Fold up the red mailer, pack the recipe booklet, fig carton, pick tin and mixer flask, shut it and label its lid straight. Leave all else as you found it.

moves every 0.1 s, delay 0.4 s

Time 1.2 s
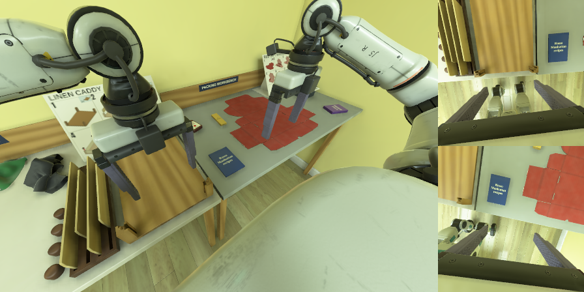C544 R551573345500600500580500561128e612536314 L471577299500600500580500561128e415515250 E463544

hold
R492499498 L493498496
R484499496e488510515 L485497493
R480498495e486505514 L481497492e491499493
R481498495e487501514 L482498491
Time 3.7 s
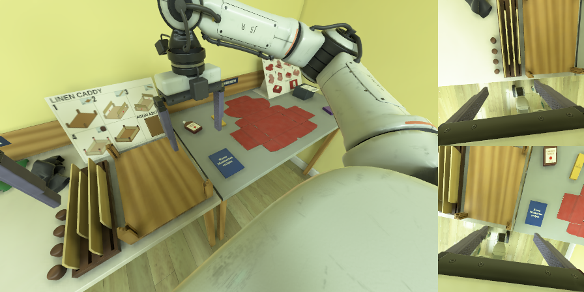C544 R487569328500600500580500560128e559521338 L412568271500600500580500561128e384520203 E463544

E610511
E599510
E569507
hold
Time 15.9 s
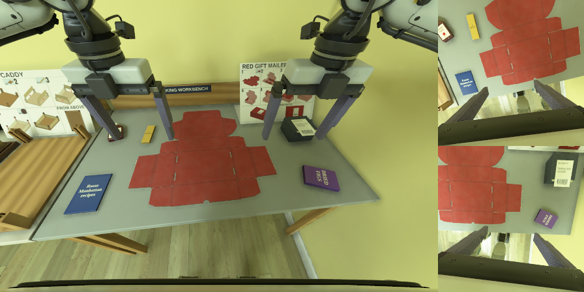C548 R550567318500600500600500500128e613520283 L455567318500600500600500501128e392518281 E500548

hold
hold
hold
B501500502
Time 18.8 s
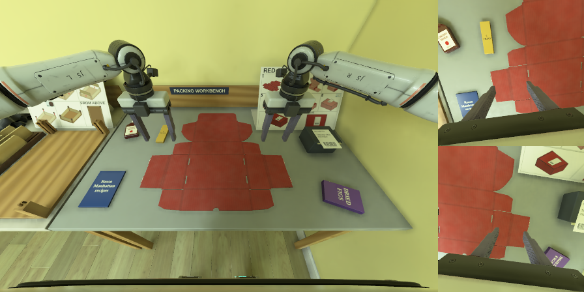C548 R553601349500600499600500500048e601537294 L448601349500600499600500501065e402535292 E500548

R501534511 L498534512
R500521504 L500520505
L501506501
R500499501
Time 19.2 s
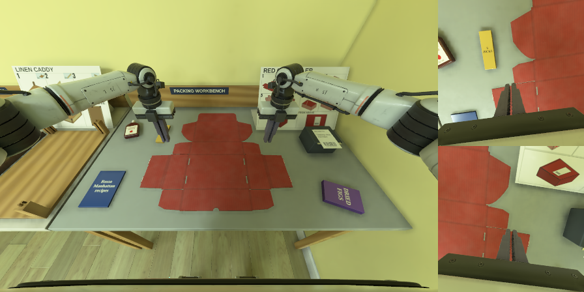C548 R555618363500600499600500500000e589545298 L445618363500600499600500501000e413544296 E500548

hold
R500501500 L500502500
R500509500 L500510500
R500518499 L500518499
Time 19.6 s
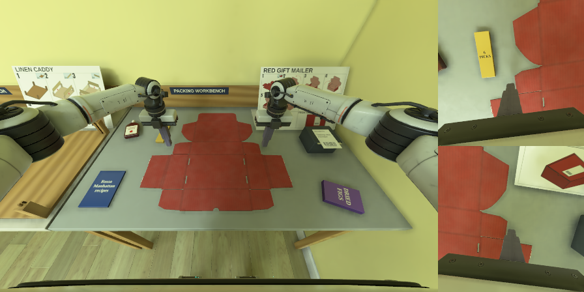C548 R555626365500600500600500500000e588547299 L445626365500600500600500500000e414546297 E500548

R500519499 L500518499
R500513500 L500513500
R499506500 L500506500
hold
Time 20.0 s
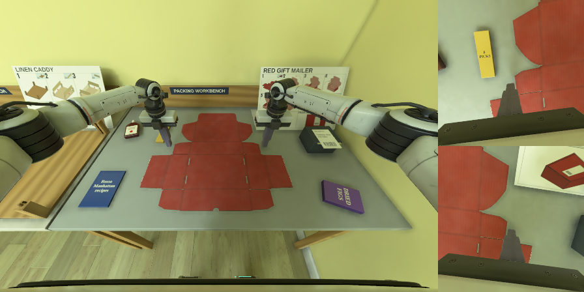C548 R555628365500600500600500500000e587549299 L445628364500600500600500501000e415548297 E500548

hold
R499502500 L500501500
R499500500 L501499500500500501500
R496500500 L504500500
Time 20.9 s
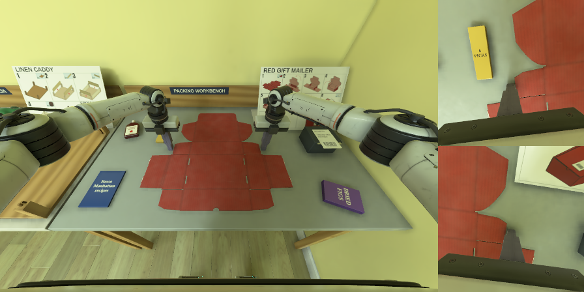C548 R554632365500600500600500500000e586551299 L446632364499600500600501501000e416550297 E500548

R491479500 L509479500
R488477500 L512478500
R484479500 L516479500
R484482500 L516482500
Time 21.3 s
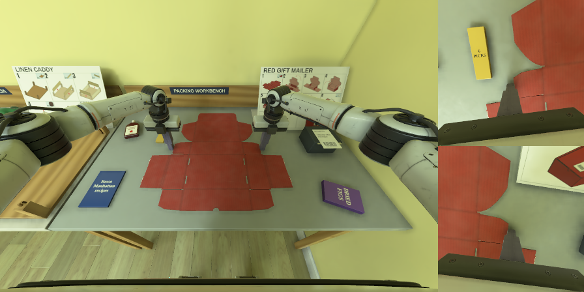C548 R553630365501600501600499500000e587549299 L446630364498600500600502501000e416548297 E500548

R496491500 L504491500
R511500500 L489501500
R518509500 L482509500
R515515500 L485515500
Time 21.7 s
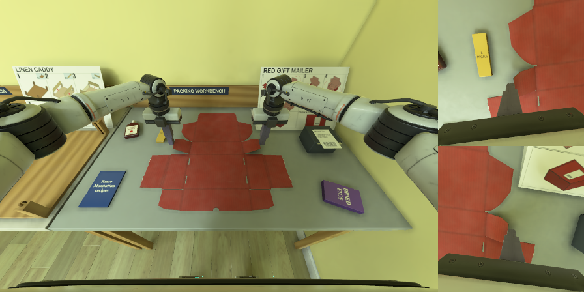C548 R550621365501600501600499500000e585545300 L450621365498600500600502501000e417544298 E500548

R509523500 L491523500
R502526500 L499526500
R494517500 L506517500
R489504500 L510504500
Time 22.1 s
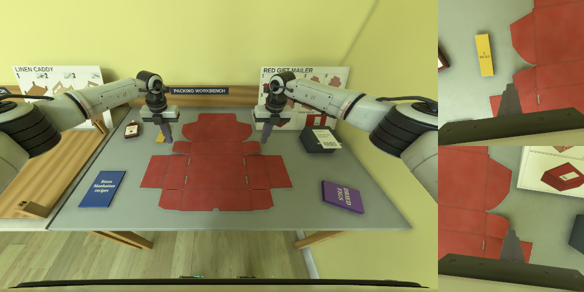C548 R554622365500600501600500500000e589546298 L446622364499600500600501501000e413545297 E500548

R489490500 L510490500500500500500
R490481500 L510481500
R486479500 L514479500e504486504
R483481500e493488504 L517481500
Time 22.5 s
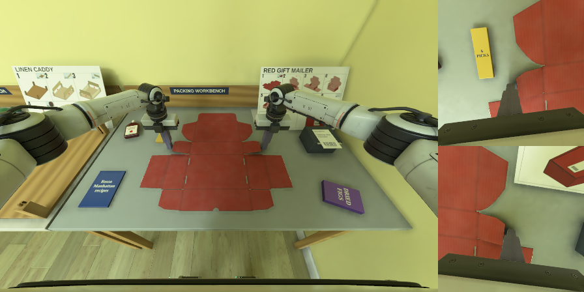C548 R553630365500600501600500500000e587550298 L446631364500600500600500501000e416549297 E500548

R480483500 L520483500
R478485500 L522486500
R476489500 L523489500
R476492500500500502500 L524492500500500498500
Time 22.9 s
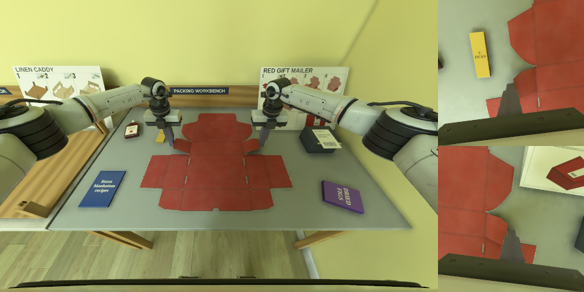C548 R549623365501600501600499500000e585545300 L450623364499600500600501501000e417543299 E500548

R476494500500500504500 L525494500500500496500
R475497500500500505500 L525497500500500494500
R474501500500500507500 L526501500500500493500
R475505500500500507500 L524505500500500493500
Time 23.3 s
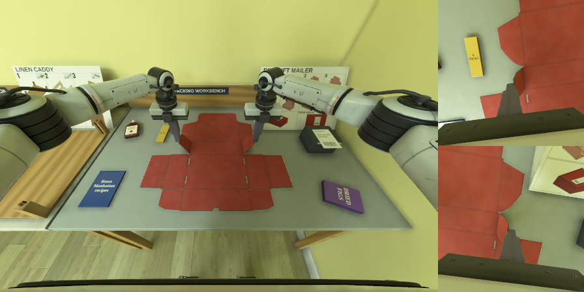C548 R540617365500600501600500500000e580542301 L459617364500600500600500500000e422541300 E500548

R478510500500500507500 L523510500500500493500
R480515500500500507500 L520514501500500494500
R484518500500500505500 L516518500500500496500
R488521500500500503500 L512521500500500497500
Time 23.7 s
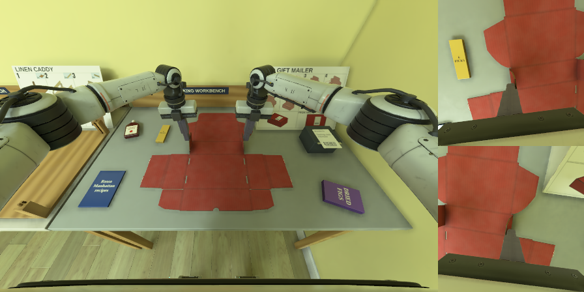C548 R529616365491600501600509500000e576544302 L470616364508600500600492501000e426543301 E500548

R493523500 L506524500
R497522500 L503522500
R500514500 L501514500
R503502500500500499500 L497502500
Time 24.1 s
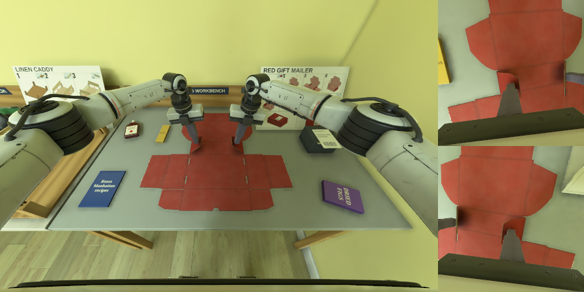C548 R521623365483599500599517500000e572549302 L479623364516599500599484500000e429548301 E500548

R517485500500500495500 L484484500500500504500
R532469499500500492500 L468468499500500508500
R543469492500500490500 L457469492501500510500
R547481482500500490500 L453481482500500511500
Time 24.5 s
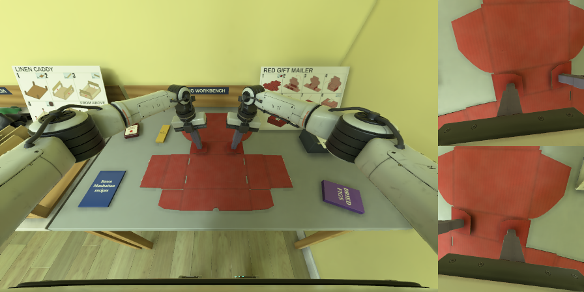C548 R519630365482598501598518500000e571552302 L480630365517599500599483500000e431551301 E500548

R539492469500500493500 L461492469499500507500
R528499457499500496500 L473500457499500504500
R520504449 L480504449
R516506448 L484506447
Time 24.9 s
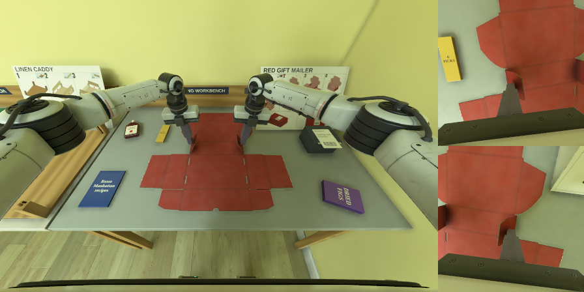C548 R534619362495600501600505500000e584544300 L465619362505600501600495500000e418542299 E500548

R515506447 L485506447
R514506447 L486506447
R514507447 L486507447
R513508448 L487508448
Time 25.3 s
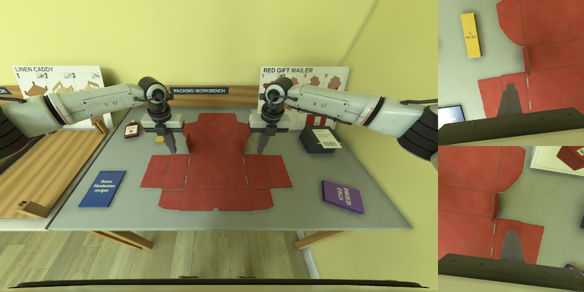C548 R547619343500600501600500500000e604543291 L453619342499600501600501501000e398541289 E500548

R508509453 L492509453
R503510461 L496510461
R501507478e506499493 L499507478
R500502493
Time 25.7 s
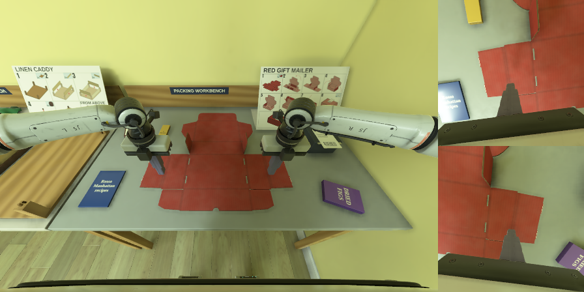C548 R553622320500600501600500500000e619544280 L447622319499600501600501501000e384542276 E500548

L500501500
hold
R500501500 L500501500
R500508500 L500508500500501499500
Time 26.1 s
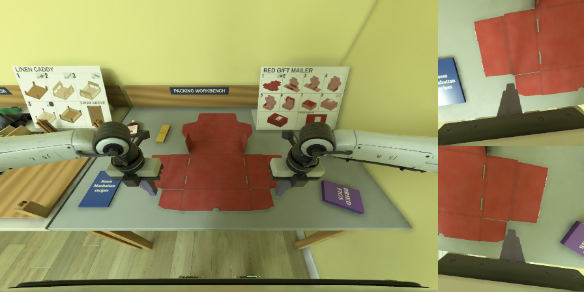C548 R555625306500600501600500500000e622544275 L445625306499600500600501501000e380543271 E500548

R500516499 L499515501
R500517499 L499516501
R499514500 L501514500
R496508499 L504508500
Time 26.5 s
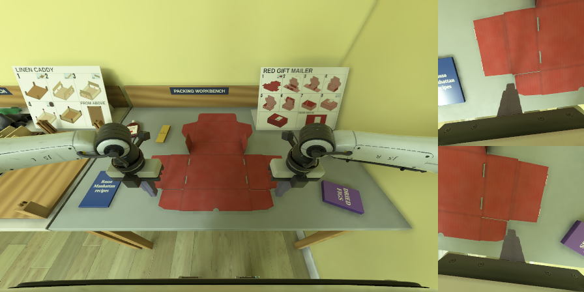C548 R555626306500600500600500500000e622545276 L445626306500600500600500500000e380544271 E500548

R494503500 L507503500
R495501500 L505500501
R496499500 L502498501
R496492500 L503492501
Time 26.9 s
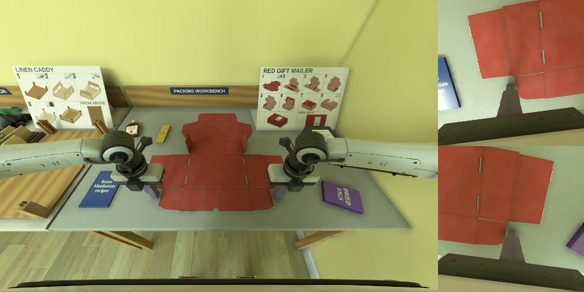C548 R554633306500600500600500500000e621548276 L445633306500600500600500500000e381546272 E500548

R494484500 L505484500e500491502
R491479500 L509479499
R489478500 L511478499
R485479501 L515479500
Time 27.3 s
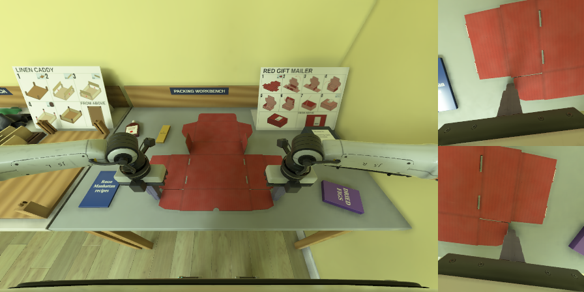C548 R554632306501600500600499500000e620547277 L446632306499600500600501500000e382546273 E500548

R485482500 L515482500
R497490500 L503491500
R511500500500500501500 L489500500
R518509500 L482508500
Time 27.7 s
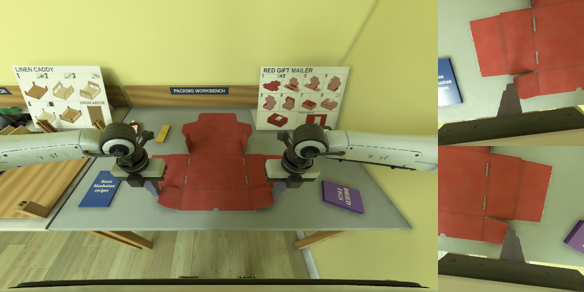C548 R551623306501600500600499500000e619544279 L448623306499600500600501500000e383542275 E500548

R515516500 L485516500
R508523500 L492523500
R501525500 L499525500
R494516500 L506517500
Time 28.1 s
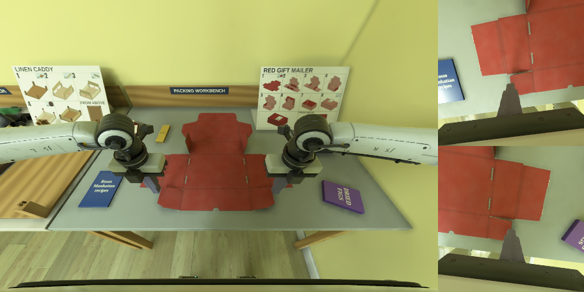C548 R552620306501600500600499500000e621543276 L447620306500600500600500500000e380541272 E500548

R490504500e493500508 L510504500
R489491501 L510491500
R490482501 L510482500
R486479500 L514479500
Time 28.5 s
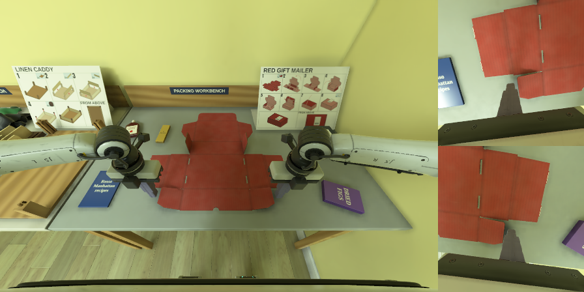C548 R555630306500600500600500500000e621547276 L445630306500600500600500500000e381545272 E500548

R484480500 L517480500
R481483500 L519483500
R478486500 L521486500e512491514
R476489500 L523489500e514495515
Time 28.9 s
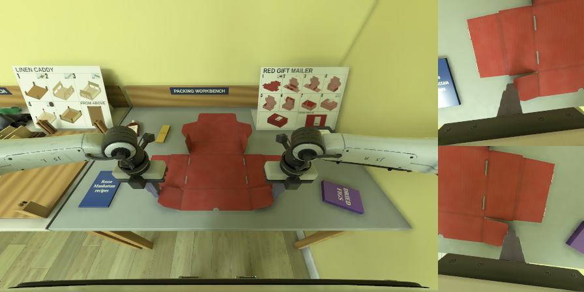C548 R551626306501600500600499500000e619545280 L449626306500600500600500500000e383543275 E500548

R476492501500500502500 L524492500500501498500e515499514
R476493501500500504500 L525494499500500496500e512499511
R475496500500500506500 L526496500500500494500
R475501500500500507500 L525501500500500493500
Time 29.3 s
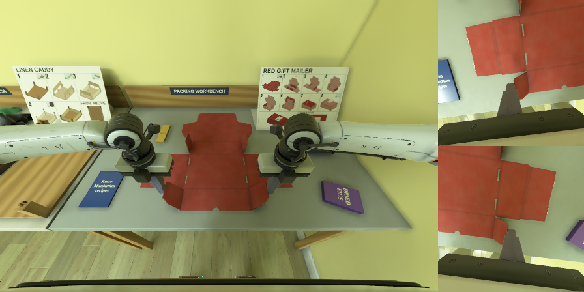C548 R543618306501600500600499500000e613543285 L457618306500600500600500500000e388541281 E500548

R475506500500500507500 L524506500500500493500
R477510500500500507500e494507503 L522511499500500493500
R480514500500500507500e496508501 L520514500500500493500
R485518500501500505500 L516518500500500495500
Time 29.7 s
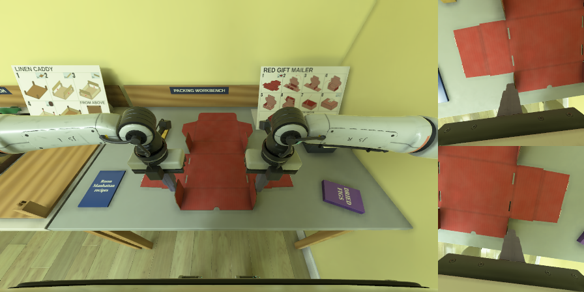C548 R532616306494600500600506500000e608544289 L468615306506600500600494500000e392541284 E500548

R489521500500500503500 L511521500
R493523500 L507523500500500499500
R497522500 L503522500
R499514500 L501514500
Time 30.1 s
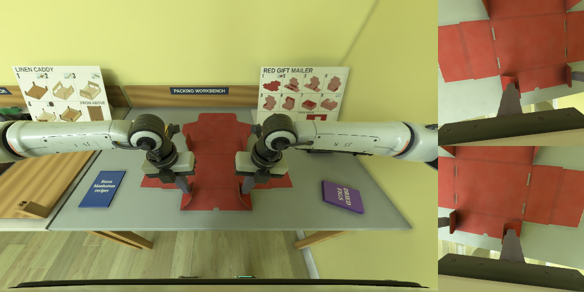C548 R522621306485599500599515500000e605549290 L477621306516599500599484500000e395546286 E500548

R503502500 L498501500
R516485500500500496500 L485485500500500504500
R531468502500500492500 L471468501500499508500
R537462511500501489500 L465463500499495509500
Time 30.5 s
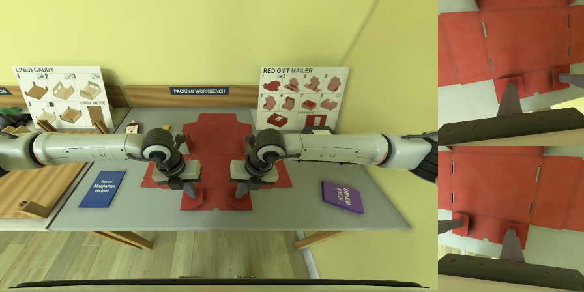C548 R520630306483599500599517500000e604553290 L480631306517599500598483500000e397550287 E500548

R536467519500503488500 L465469500499489509500
R517471526499509492500 L475479500499485507500
R496474527499516497540 L487488499499483504540
R486482522498518501540 L495494499499482502540
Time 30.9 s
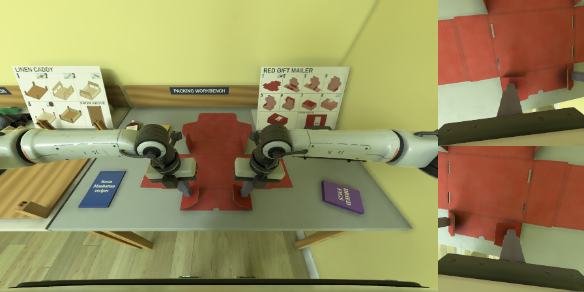C548 R529621307491600500600509500000e608545289 L471621306510600500599490501000e392543284 E500548

R484490517496518503540 L498496500500482502540
R484495513494517504540 L500497500500482501540
R483499510494517506540 L501497499500482500540
R483500508494517506540 L501498499500482500540
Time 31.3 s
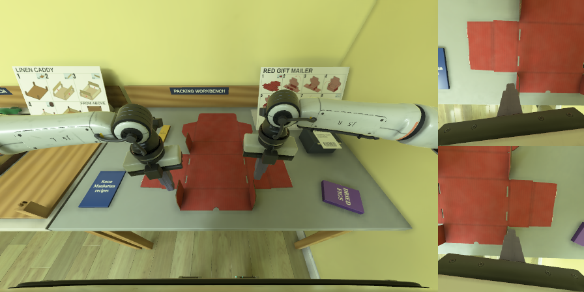C548 R533609317499600499598500483000e603540292 L462613305502600500597498525000e390540282 E500548

R484500508494516506532 L501498499500482500540
R485500509494516506500 L501499499500482500500e501497501
R484501509494517506500e494503503 L501499499500482500500
R484500509494517506500 L502498499499483500500
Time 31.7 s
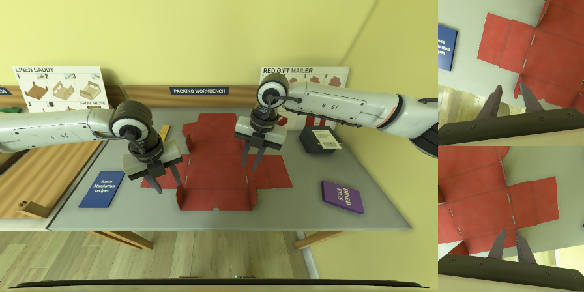C548 R526607323491599491590504457049e598541295 L462612305501600500586499551070e390539283 E500548

R484500509494516506500 L502498498499483500500
R483501509494516507500 L502499498500482500500
R483501509494517507500 L502500499500482500500
R483501509494517506500 L502500499500482500500
